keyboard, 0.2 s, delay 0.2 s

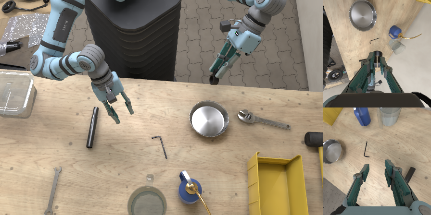R -119 909 388, 31 89 -35, -89 15 -42, 42. L 182 759 462, -44 79 -42, 18 -39 -91, 13. Camera 1081, 1 91 41, 100 -1 0

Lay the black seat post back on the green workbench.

R> a42 f22 w4 e9 j4 L> x13
